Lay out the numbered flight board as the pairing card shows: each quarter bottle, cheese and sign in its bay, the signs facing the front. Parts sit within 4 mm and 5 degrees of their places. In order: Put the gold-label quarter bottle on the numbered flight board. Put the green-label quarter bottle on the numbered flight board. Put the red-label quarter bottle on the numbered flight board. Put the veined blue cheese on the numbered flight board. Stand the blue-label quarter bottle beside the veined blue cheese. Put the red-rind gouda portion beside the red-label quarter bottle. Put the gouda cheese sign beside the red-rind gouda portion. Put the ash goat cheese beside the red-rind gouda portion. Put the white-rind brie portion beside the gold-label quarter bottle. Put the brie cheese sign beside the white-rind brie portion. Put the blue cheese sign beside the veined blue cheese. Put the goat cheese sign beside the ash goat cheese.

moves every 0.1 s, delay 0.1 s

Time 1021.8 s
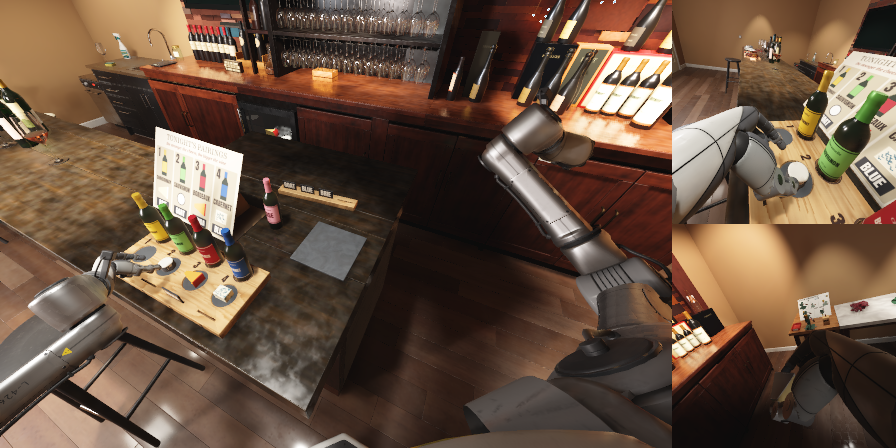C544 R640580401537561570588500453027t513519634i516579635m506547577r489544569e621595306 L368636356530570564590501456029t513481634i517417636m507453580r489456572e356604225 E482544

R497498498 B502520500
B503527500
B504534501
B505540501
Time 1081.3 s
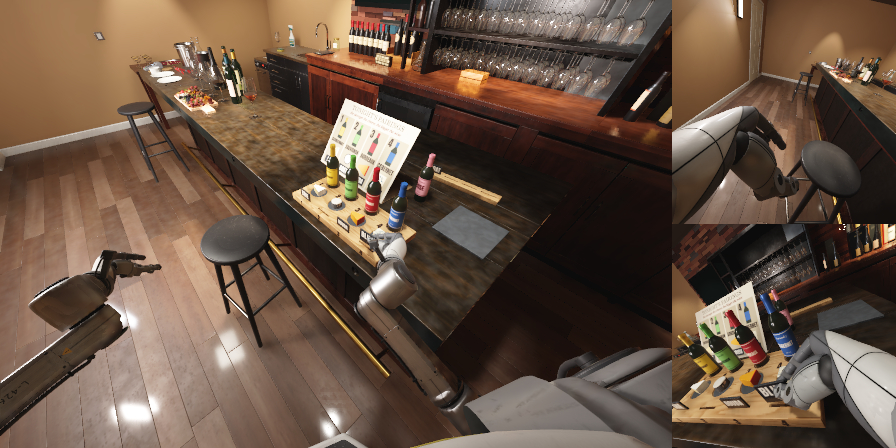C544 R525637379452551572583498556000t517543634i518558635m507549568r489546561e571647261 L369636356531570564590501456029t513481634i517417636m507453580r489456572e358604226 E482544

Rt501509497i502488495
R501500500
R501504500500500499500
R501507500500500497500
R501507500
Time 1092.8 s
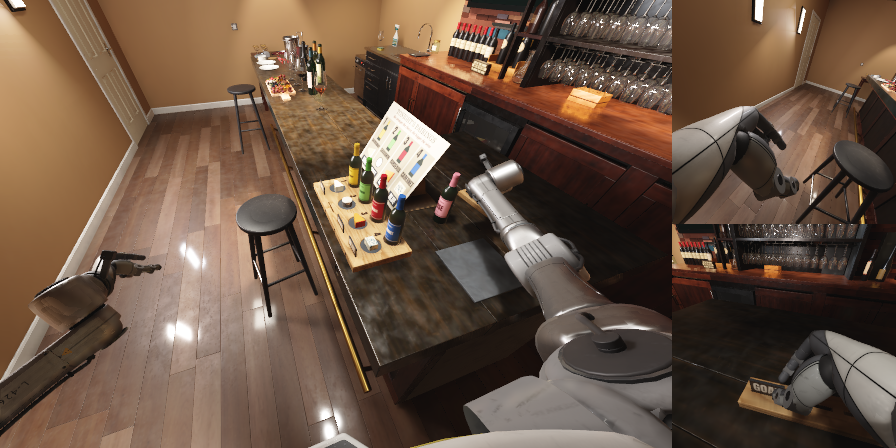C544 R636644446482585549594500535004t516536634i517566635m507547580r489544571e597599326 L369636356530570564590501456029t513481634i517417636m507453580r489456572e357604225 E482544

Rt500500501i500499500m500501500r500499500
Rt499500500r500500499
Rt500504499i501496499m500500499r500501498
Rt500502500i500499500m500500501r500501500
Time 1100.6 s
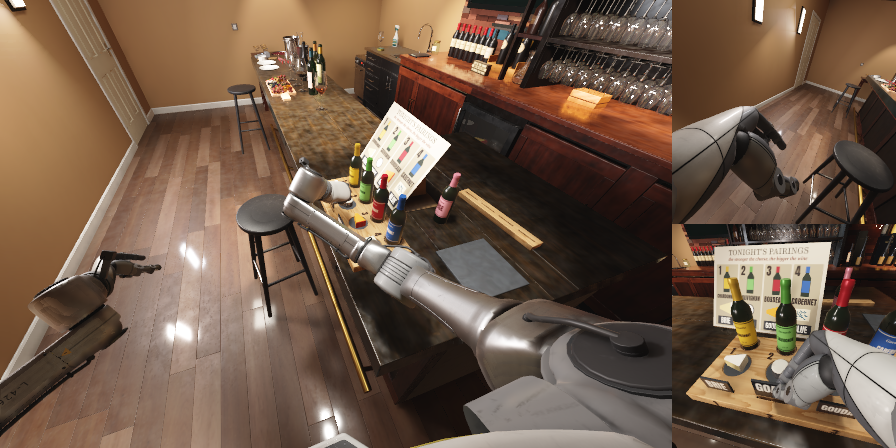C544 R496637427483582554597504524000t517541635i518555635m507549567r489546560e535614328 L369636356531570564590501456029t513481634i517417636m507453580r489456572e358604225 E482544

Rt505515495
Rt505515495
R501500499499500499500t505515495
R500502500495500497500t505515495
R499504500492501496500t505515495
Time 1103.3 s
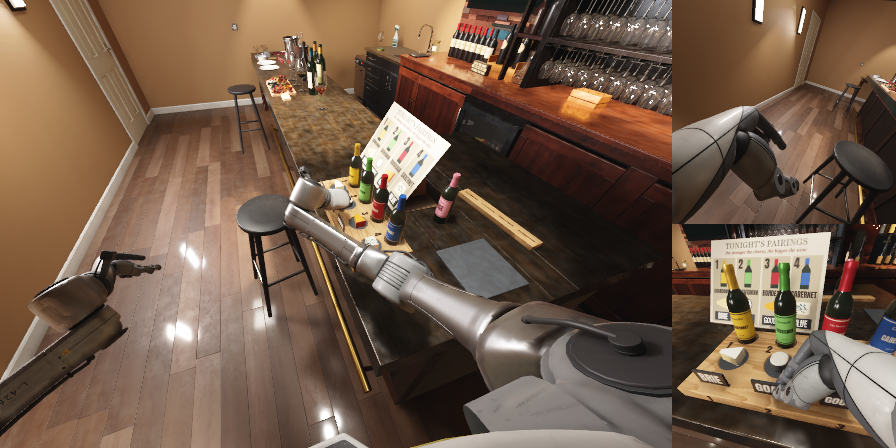C544 R495643427484582555597503523000t516538635i518555635m507549567r489546560e534616327 L369636356531570564590501456029t513481634i517417636m507453580r489456572e358604225 E482544

Rt500501500
Rt500500499i499504501
Rt499496499i498508501m500499502r500499502
Rt499492499i498515500m500499506r500498505
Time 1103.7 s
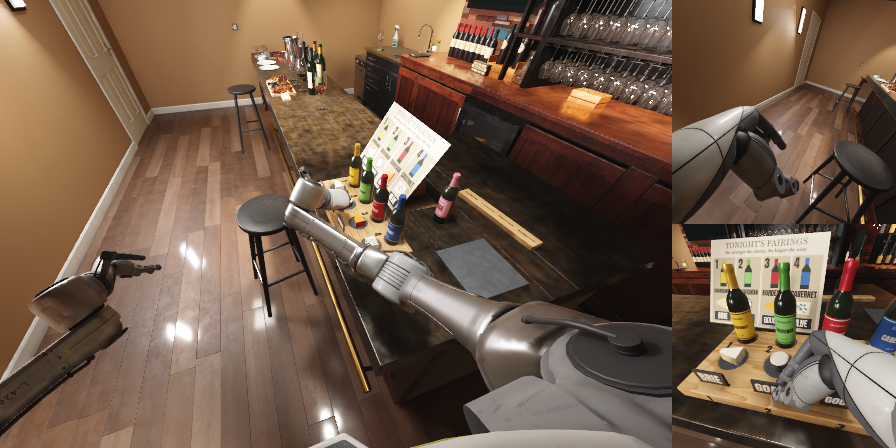C544 R495644427484582555597503523000t516538635i518557636m507549567r489546560e534616326 L369636356531570564590501456029t513481634i517417636m507453580r489456572e358604225 E482544

Rt499494499i498513500m500500507r500499506
Rt500498500i500504498r500499506
Rt500502500m500500502r500499506
Rt500503501i500497500m500500502
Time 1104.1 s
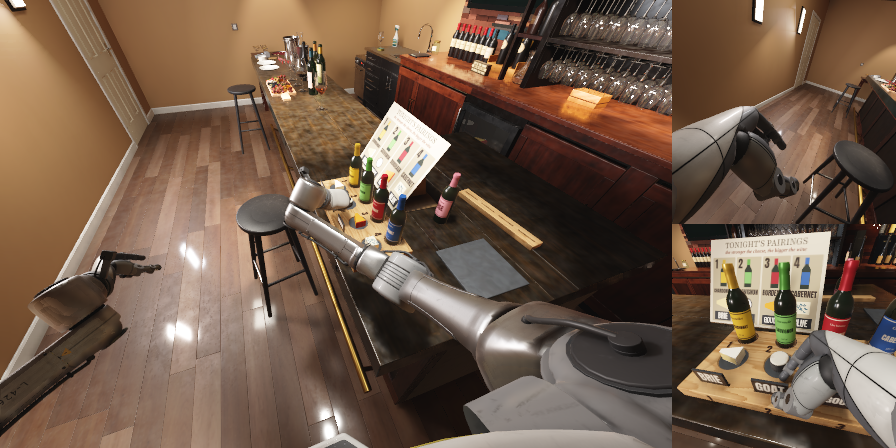C544 R495644427484582555597503523010t515532634i517567636m507548574r489544567e534616326 L369636356531570564590501456029t513481634i517417636m507453580r489456572e358604225 E482544

Rt501503500m500500502
Rt501503500i500499500m500500502r500500501
Rm500500502
Rm500500502
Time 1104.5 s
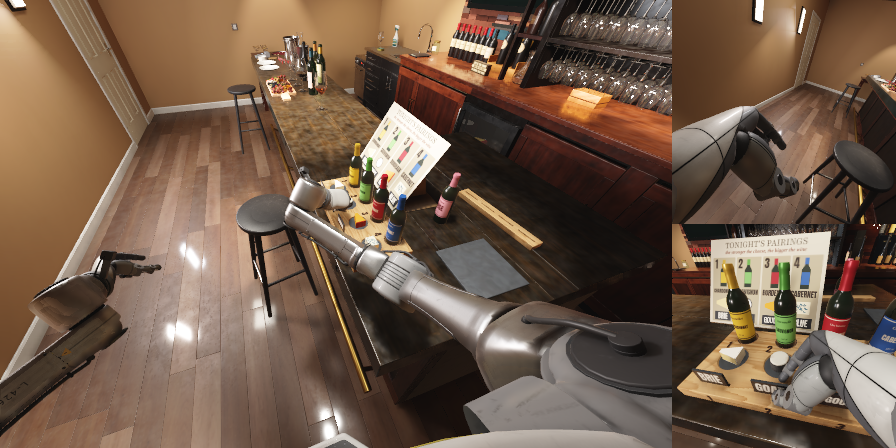C544 R495644427484582555597503523005t516535634i517565636m507548577r489544571e534616326 L369636356531570564590501456029t513481634i517417636m507453580r489456572e358604225 E482544

Rm500500502
hold
Rm500499501
Rm500499501
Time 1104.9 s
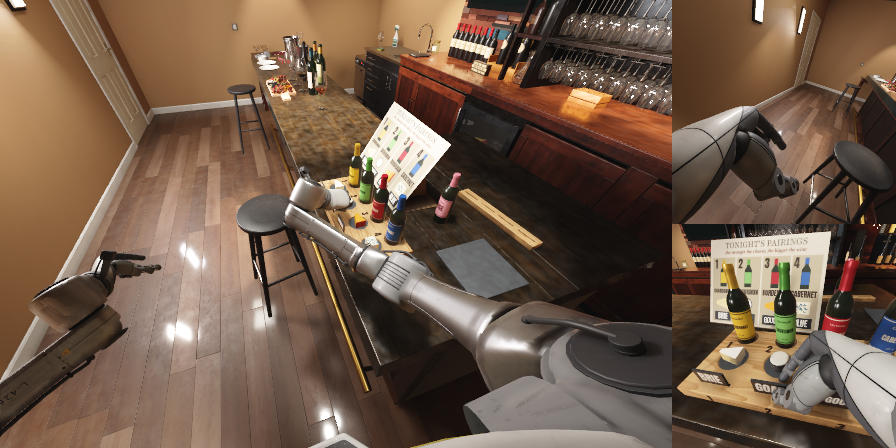C544 R495644427484582555597503523004t516536634i517565636m507548579r489544571e534616326 L369636356531570564590501456029t513481634i517417636m507453580r489456572e358604225 E482544

Rm500499501
hold
hold
hold
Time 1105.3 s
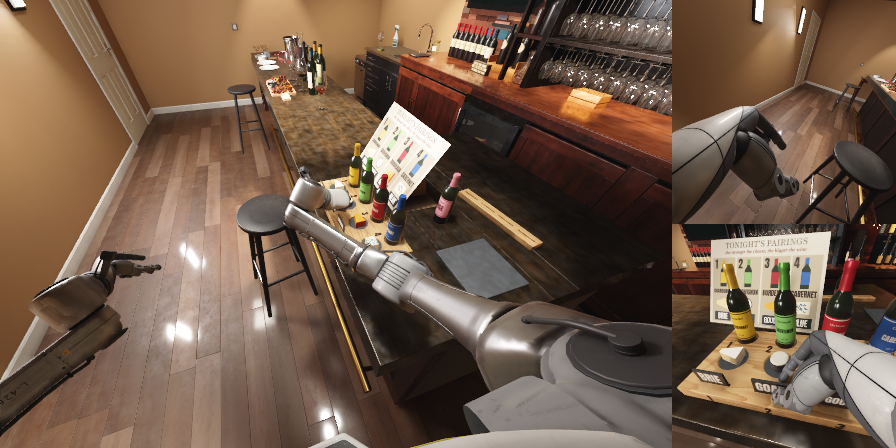C544 R495644427484582555597503523004t516536634i517565636m507547580r489544571e534616326 L369636356531570564590501456029t513481634i517417636m507453580r489456572e358604225 E482544

hold
hold
hold
hold
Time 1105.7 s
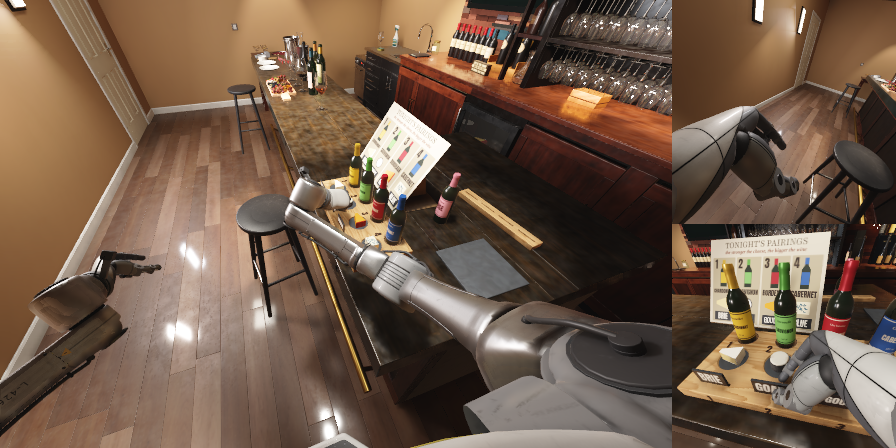C544 R495644427484582555597503523004t516536634i517565636m507547580r489544571e534616326 L369636356531570564590501456029t513481634i517417636m507453580r489456572e358604225 E482544

hold
hold
hold
hold
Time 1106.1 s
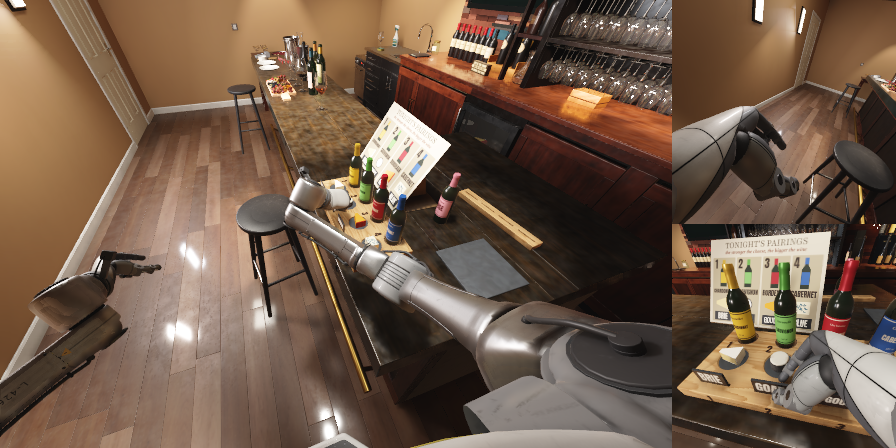C544 R495644427484582555597503523004t516536634i517565636m507547580r489544571e534616326 L369636356531570564590501456029t513481634i517417636m507453580r489456572e358604225 E482544

hold
R503491497 Lt500502500i500498500
R504482494500499500500e506498504 Lt499506500i500495500
R505469488e509498504 Lt499509500i500492500
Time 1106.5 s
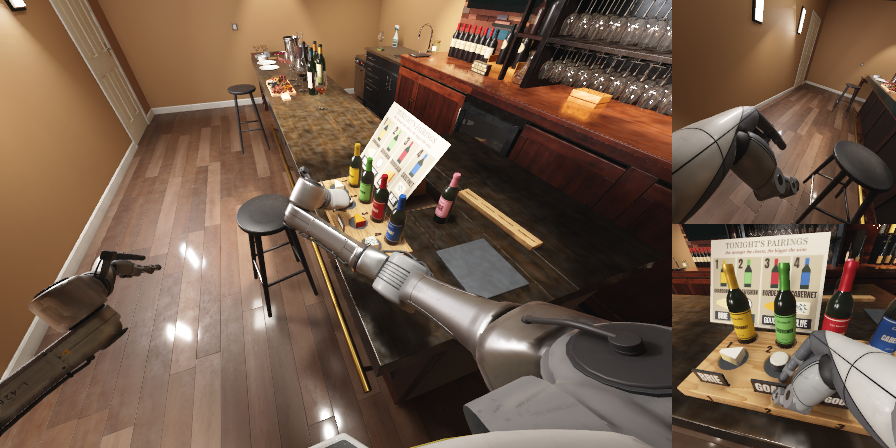C544 R496642426484582555597503523004t516536634i517565636m507547580r489544571e536616327 L369636356531570564590501456031t513482634i517416636m507453580r489456572e358604225 E482544

R507460483t500498500i500502500e508498503 Lt499510500i500490500
R509455475t499495500i499505500e508500501 Lt499511500i500489500
R511456469t498492500i499509500e509502499 Lt499511500i500489500
R512457466t498490500i499511500e508502499 Lt498511499i500489499
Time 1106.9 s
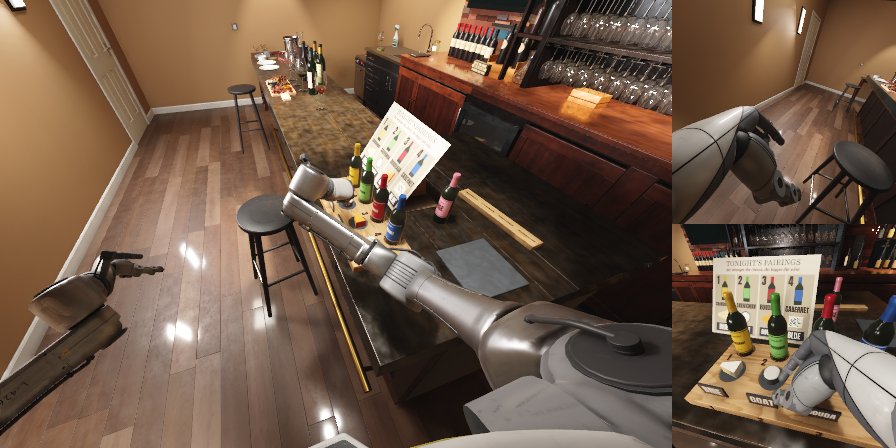C544 R498626419483582555597503524009t516533634i517568635m507547580r489544571e540617327 L369636356531570564590501456050t511494634i516403636m507453580r489456572e358604225 E482544

R511457466t498489500i500511500e490508491 Lt499511499i500490499
R511456467t498489500i500511500e462515477 Lt498510499i500490499
R510458468t498489500i500511500e444513470 Lt499507499
R508460476500501499500t498489500i500511500e447501479
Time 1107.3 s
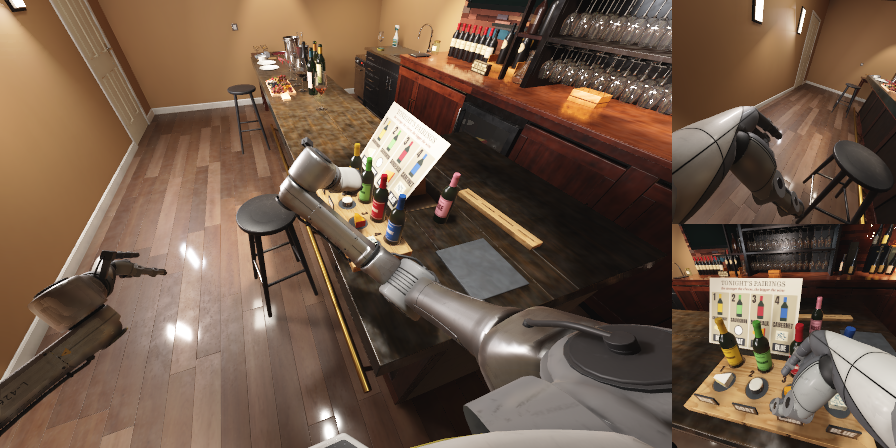C544 R502608405483582555597504525029t513519634i516583636m507547580r489544571e529621319 L369636356531570564590501456071t509509633i516389634m507453580r489456572e357604225 E482544

R504465489t498489500i500511500e458491492
R497485514t498489500i500511500e474485504
R491505533t498489499i500511500
R493511528t498489499i500510500
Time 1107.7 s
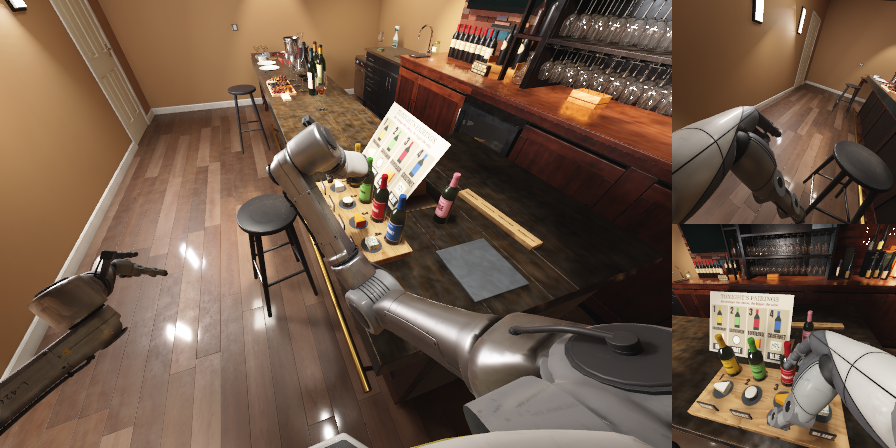C544 R503598406484582555597503524050t511506634i516597636m507547580r489544571e518617319 L369636356531570565590501456073t509510633i516388634m507453580r489456572e358604226 E482544

Rt498489500i500510500
Rt498489499i500510498
R501498497i500506499
hold
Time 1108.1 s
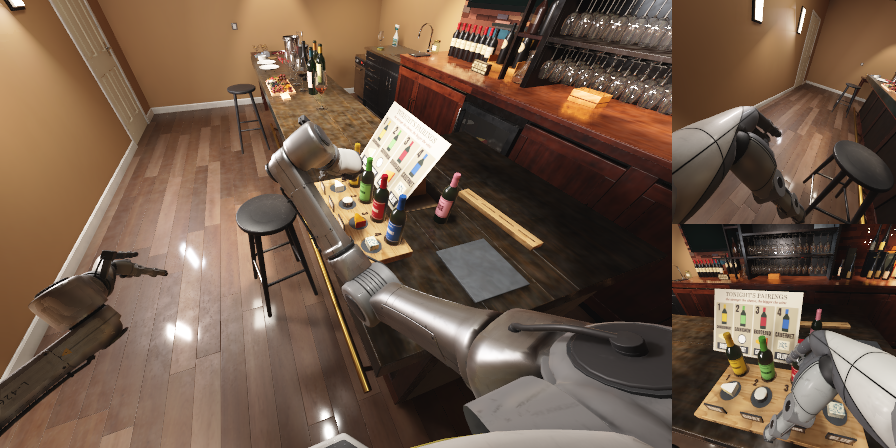C544 R501600410484582555597503524073t509490633i516611634m507547580r489544571e517616319 L369636356531570564590501456073t509510633i516388634m507453580r489456572e358604225 E482544

hold
R501501501
L503499500
hold
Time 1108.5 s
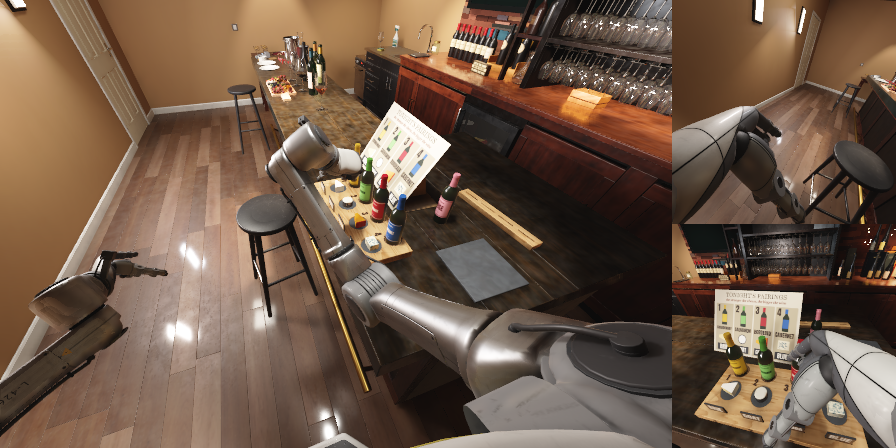C544 R500601410484582555597503524074t509489633i516612634m507547580r489544571e517616319 L369636356531570564590501456073t509510633i516388634m507453580r489456572e358604225 E482544

R502499499
hold
L501498499
hold
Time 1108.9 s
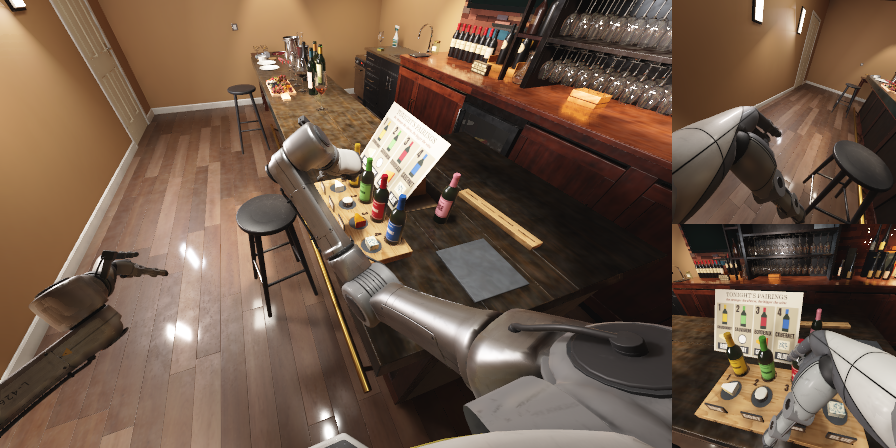C544 R500601410484582555597503524074t509489633i516612634m507547580r489544571e517616319 L370636356531570564590501456073t509510633i516388634m507453580r489456572e358604225 E482544

hold
hold
hold
hold
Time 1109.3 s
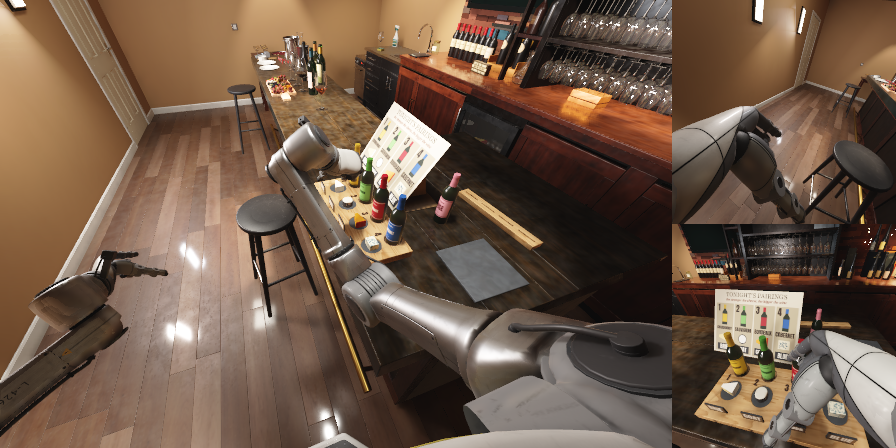C544 R500601410484582555597503524074t509489633i516612634m507547580r489544571e517616319 L369636356531570564590501456073t509510633i516388634m507453580r489456572e358604225 E482544

hold
hold
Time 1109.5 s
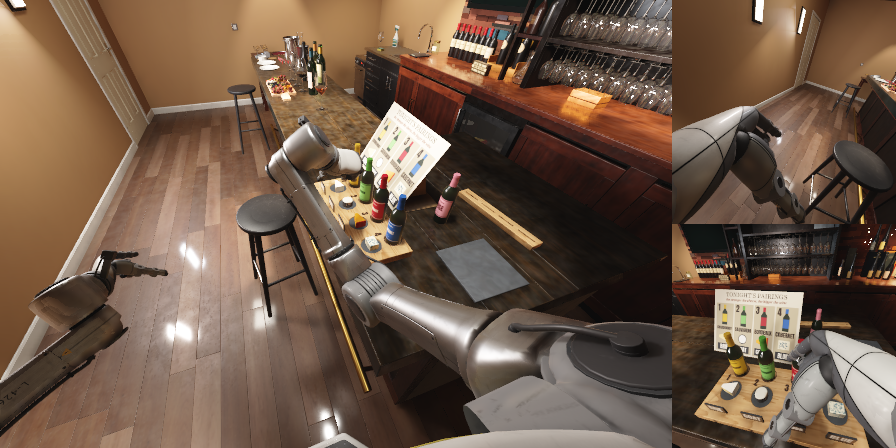C544 R500601410484582555597503524074t509489633i516612634m507547580r489544571e517616319 L369636356531570564590501456073t509510633i516388634m507453580r489456572e358604225 E482544

hold
hold
hold
hold
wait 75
done
